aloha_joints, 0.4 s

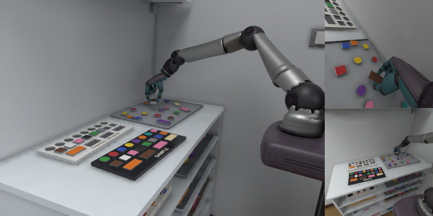R joints 38 58 43 62 -9 44 -48, 714 -105 61, 0 0 -100, 83 55 0, 13, tips 15 26 124, 16 64 125, 7 44 63, -10 41 57, -22 41 52. Torso joints 573. Base. Camera 36 931 362, 50 -83 -27, -85 -53 5
[0.670, 1.011, 0.749, 1.083, -0.156, 0.768, -0.843, 0.13, 0.015, 0.026, 0.124, 0.016, 0.064, 0.125, 0.007, 0.044, 0.063, -0.010, 0.041, 0.057, -0.022, 0.041, 0.052, 0.573, 0.000, 0.000, 0.000]

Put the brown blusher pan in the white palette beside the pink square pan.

[0.481, 0.835, 0.627, 1.352, -0.157, 0.508, -0.523, 0.00, 0.016, 0.037, 0.121, 0.017, 0.055, 0.122, 0.007, 0.045, 0.062, -0.010, 0.043, 0.055, -0.021, 0.042, 0.051, 0.573, 0.000, 0.000, 0.000]
